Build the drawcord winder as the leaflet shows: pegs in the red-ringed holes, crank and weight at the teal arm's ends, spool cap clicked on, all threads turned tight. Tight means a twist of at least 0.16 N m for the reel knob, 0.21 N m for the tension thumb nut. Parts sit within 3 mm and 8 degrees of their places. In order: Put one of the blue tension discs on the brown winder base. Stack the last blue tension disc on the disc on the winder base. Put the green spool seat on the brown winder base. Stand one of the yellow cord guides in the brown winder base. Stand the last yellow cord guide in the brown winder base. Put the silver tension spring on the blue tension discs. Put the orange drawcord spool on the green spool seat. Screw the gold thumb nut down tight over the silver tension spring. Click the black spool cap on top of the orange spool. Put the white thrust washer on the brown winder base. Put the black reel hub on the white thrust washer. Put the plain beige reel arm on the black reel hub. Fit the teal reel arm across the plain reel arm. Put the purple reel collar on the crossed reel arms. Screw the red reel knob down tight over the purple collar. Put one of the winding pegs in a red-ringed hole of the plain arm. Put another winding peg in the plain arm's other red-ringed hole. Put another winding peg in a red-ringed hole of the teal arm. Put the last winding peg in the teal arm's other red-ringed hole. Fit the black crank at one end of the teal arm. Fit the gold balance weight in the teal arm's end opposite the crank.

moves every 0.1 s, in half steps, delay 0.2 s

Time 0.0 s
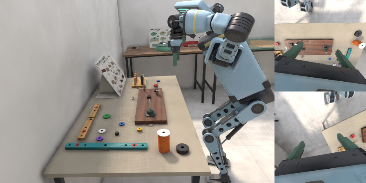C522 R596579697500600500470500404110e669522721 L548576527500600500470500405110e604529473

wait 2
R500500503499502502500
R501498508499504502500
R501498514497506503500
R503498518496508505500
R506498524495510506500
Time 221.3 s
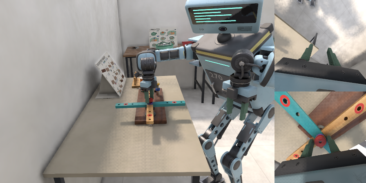C522 R509628514500600501531499595046e513581592 L586604422500600499544500410048e654571394

R500498500500392500500
R500498500497392500500e499490504
R500500500497394500500
R502500501500394500500
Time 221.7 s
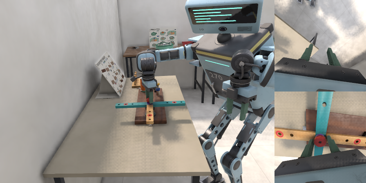C522 R509627514500600500452500588046e513580592 L586604422500600500544500410048e654571394

R500500500500394500500
R500500500500394500500
R500500500500394500500
R500500500498394499500
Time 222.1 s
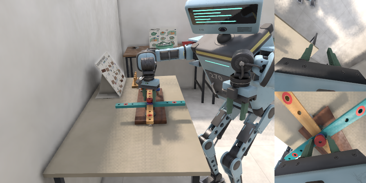C522 R509627514500600501403499525046e513580592 L586604422500600499544500410048e654571394

R500500500498394499500e500492500
R500500500500392500500
R500500500500400500500
R500502500500438500500
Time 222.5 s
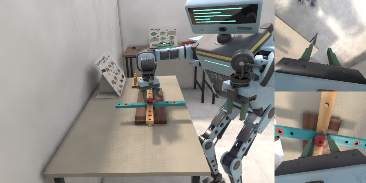C522 R509627514500600501415500447046e513579592 L586604422500600499544500410048e654571394

hold
hold
hold
R500500500500500500460
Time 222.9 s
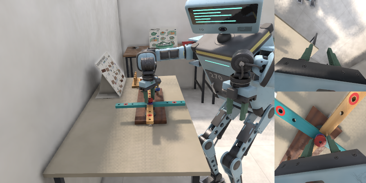C522 R509627514500600501433500426046e513580592 L586604422500600499544500410048e654571394

R500500500500500500460
R500500500500500500464
hold
R500500500500522500500
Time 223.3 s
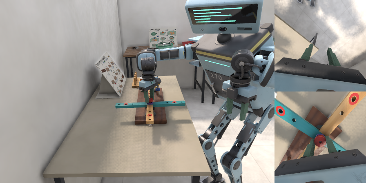C522 R509627514500600501433500426036e513580592 L586604422500600499544500410048e654571394

R500500500500560500500
R500500500500586500500
R500500500500594500500
R500500500500596500500
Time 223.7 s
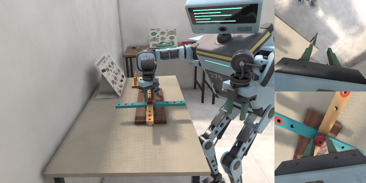C522 R509627514500600501410500457036e513580592 L586604422500600499544500410048e654571394

R500500500500596500500e500496500
R500500500500594500500
R500500500500594500500
R500500500501596498500
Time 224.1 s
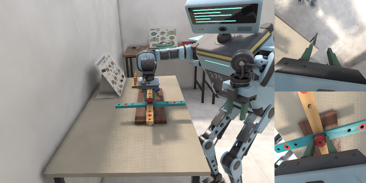C522 R509628514500600500404500528036e513580592 L586604422500600499544500410048e654571394

R500500500501596498500
R500500500502596501500
R500500500503596500500
R500500500501594498500
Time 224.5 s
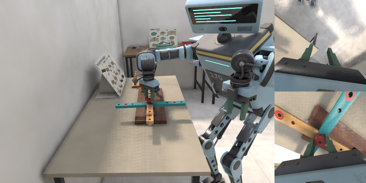C522 R509628514499600500448499585036e513581592 L586604422500600499544500410048e654571394

R500500500500594500500
R500500500502588501500e500496500
R500500500501574498500
R500500500501558498500
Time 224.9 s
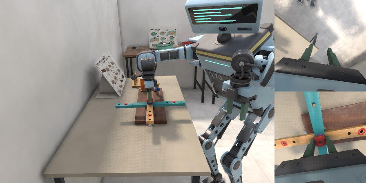C522 R509628514500600500515500599036e513581592 L586604422500600499544500410048e654571394

R500500500502544501500
R500500500502532501500
R500500500501524498500
R500500500501516498500
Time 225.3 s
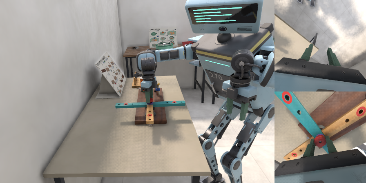C522 R509628514499600500548500588036e513582592 L586604422500600499544500410048e654571394

hold
hold
R500500500501502498516
hold
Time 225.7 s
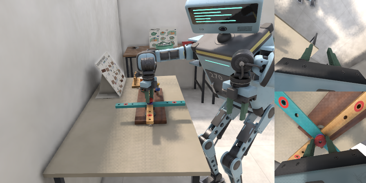C522 R509628514500600500553500585036e513582592 L586604422500600499544500410048e654571394

hold
hold
R500496500
R500476503500498500500
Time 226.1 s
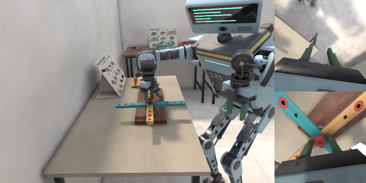C522 R509628514500600501554499584052e513582592 L586604422500600499544500410048e654571394

R498454512499496502500
R495440537500490500500
R490438565500480500500
R486444588500472500500e510464579
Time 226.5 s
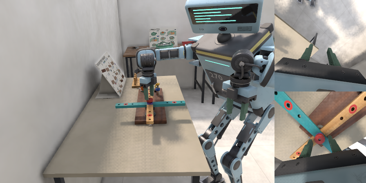C522 R508619518500600500550500586052e513578595 L586604422500600500544500410048e654571394

R484454604500468500500e520460600
R483464614498466499500e527474601
R480472617498464499500e534488599
R481482620501464498500
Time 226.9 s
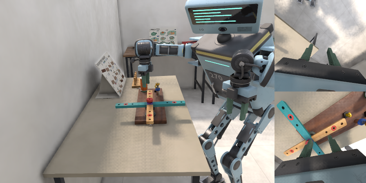C522 R504608540499600500529501596052e517571615 L586604422500600500544500410048e654571394

R480484617500464500500
R482494618500464500500
R481494620500464500500
R481498620502462501500
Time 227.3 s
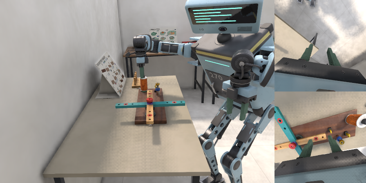C522 R499605566500600500501500600052e527572636 L586604422500600500544500410048e654571394

R481504620502462501500
R480510617500464500500
R481514620500464500500
R480518617500462500500
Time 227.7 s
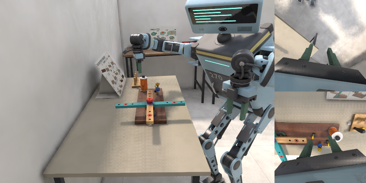C522 R494606593500600500473500596052e540574652 L586604422500600500544500410048e654571394

R480524617502464501500
R482532615502464501500
R481542612502464501500
R481554607502468501500
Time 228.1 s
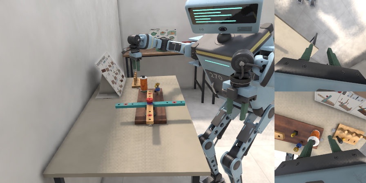C522 R489611618501600500448500585052e552575661 L586604422500600500544500410048e654571394

R483564598502470501500
R486578582502474501500
R489592563502480501500
R493600539502488501500
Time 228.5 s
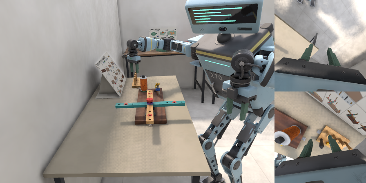C522 R485626640501600501430500571052e559575665 L586604422500600500544500410048e654571394

R497598516
R497576503499498502500
R498548499
R500526500
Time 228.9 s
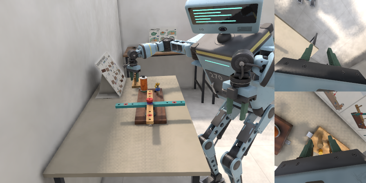C522 R484646645501600501426500567052e558576665 L586604422500600500544500410048e654571394

R500514500
hold
hold
hold
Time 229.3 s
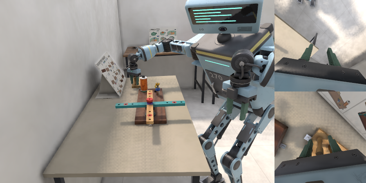C522 R484650645501600500426500567052e558577664 L586604422500600499544500410048e654571394

hold
hold
R500498500
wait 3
R500500500500500500460
R500500500500500500460
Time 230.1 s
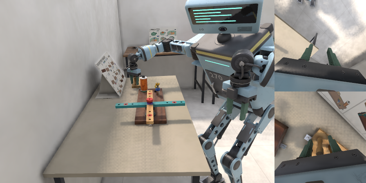C522 R484649645501600500426500567052e558576664 L586604422500600499544500410048e654571394

R500500500500500500460
R500500500500500500467
hold
hold
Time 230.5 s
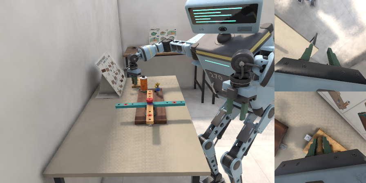C522 R484649645501600500426500567017e558576664 L586604422500600499544500410048e654571394

R500484500
R501458498
R503426490500498500500
R507400480500492500500e507498504 Le498500499
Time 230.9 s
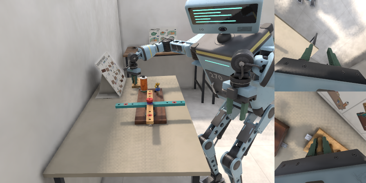C522 R484645645500600500426500567017e559576665 L586604422500600499544500410048e654571394

R511394459500484500500
R516398438501474498500
R521412419500466497500
R524426403498460499500
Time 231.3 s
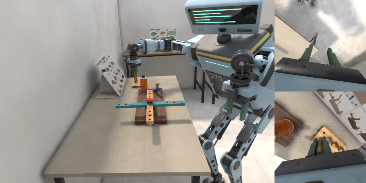C522 R487623637500600501418499558017e559575665 L586604422500600499544500410048e654571394

R526440394498456499500
R527452387500452500500e453496471
R528466383500450500500e450492469
R528476380498450499500 Le500504500
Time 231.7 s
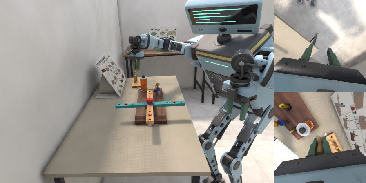C522 R493609614499600501404499528017e552575661 L586604422500600499544500410048e654571394

R529486378498450499500
R531492379501450498500e439488449 Le497504497
R529498378500450500500e440476444
R529508378498450499500
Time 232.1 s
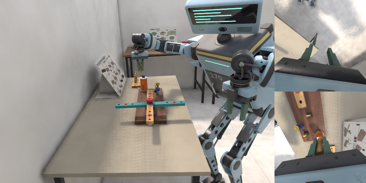C522 R500605588500600501401500490017e539574650 L586604422500600499544500410048e654571394

R531522382498452499500
R530534384497452500500
R525548398498458499500
R517560420500468500500
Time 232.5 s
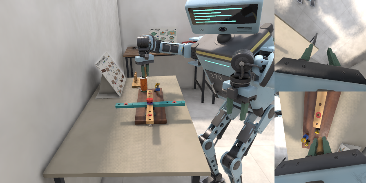C522 R507609561499600501411500453017e526574634 L586604422500600499544500410048e654572394

R511562449499480502500
R505552478499490502500
R501536496
R500520500
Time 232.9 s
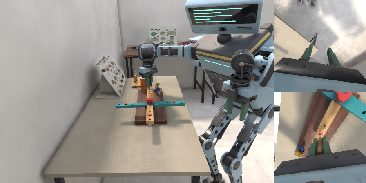C522 R511622549499600500421500439017e521580626 L586604422500600499544500410048e654572394

R500508500
hold
hold
hold
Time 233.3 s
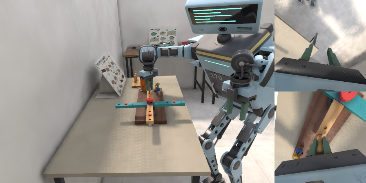C522 R511624549499600500421499439017e521581626 L586604422500600499544500410048e654572394

R500500500
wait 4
R500502500
hold
hold
hold
R502502501
hold
R502506501
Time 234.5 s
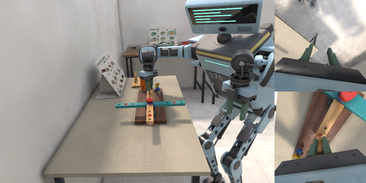C522 R511625549499600500421499439017e521581626 L586604422500600499544500410048e654572394

R500508500
R500510500
R500512500
R500512500
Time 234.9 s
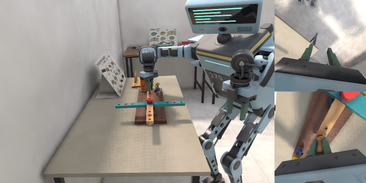C522 R511626549499600500421500439017e521582626 L586604422500600499544500410048e654572394

R500510500e502496504
R500510500
R500510500
R500510500
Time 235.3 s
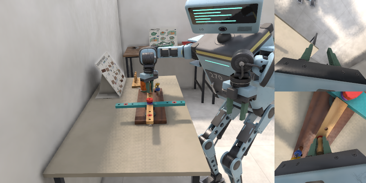C522 R511629549499600500421499439017e522581626 L586604422500600499544500410048e654572394

hold
hold
hold
R500500500500500500525
hold
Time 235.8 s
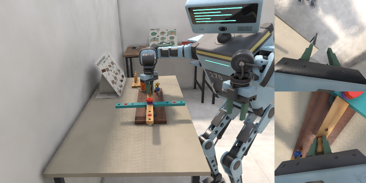C522 R511630549499600500421499439017e522582626 L586604422500600499544500410048e654572394

hold
hold
hold
hold
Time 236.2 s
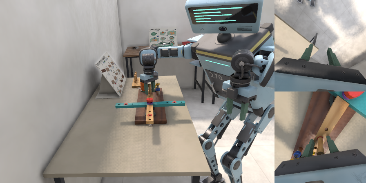C522 R511630549499600500421499439042e522582626 L586604422500600499544500410048e654572394

R500486500
R500458500
R499430504
R497408516
R493406536500500497500
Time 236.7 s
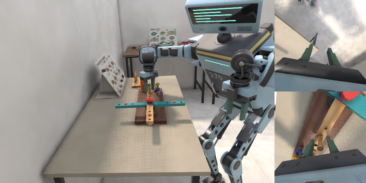C522 R511621550499600500421499439042e521579626 L586604422500600499544500410048e654572394

R487416562
R482438587
R479460605
R476478616
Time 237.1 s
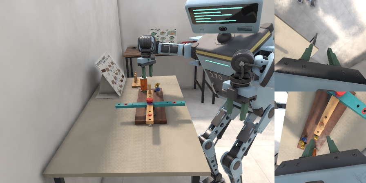C522 R508603562500600500421500439042e526573635 L586604422500600500544500410048e654572394

R475492617500498500500
R475506617
R475514617
R473522616
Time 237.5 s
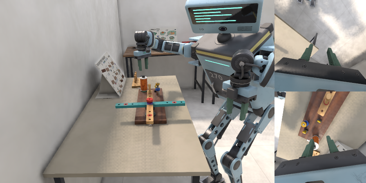C522 R502601588500600500421500438042e539574651 L586604422500600500544500410048e654572394

R473528616
R475536614
R476540613
R474544612
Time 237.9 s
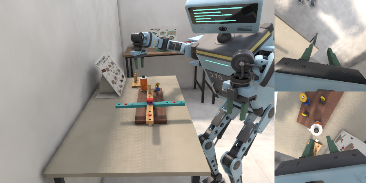C522 R495607614501600500421501438042e553574662 L586604422500600500544500410048e654572394

R477550609e537504521
R477556606e528506516 Le498494499
R478562601502502501500e519506511
R480570593
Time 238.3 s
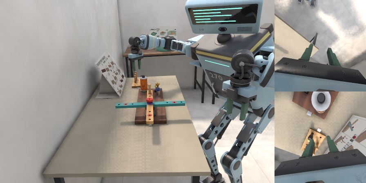C522 R490618638502600500421501438042e561575666 L586604422500600500544500410048e654571394

R482580581502500501500
R484584560
R490586531
R495576512
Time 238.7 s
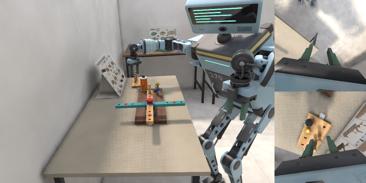C522 R485635656502600500421501438042e562575666 L586604422500600499544500410048e655571394

R497558503
R498536499
R501520498502500501500
R501508498
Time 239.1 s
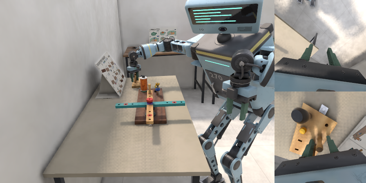C522 R485649657501600500421501438042e560576666 L586604422500600499544500410048e654571394

hold
hold
R498500499500500500460
R498500499500500500460
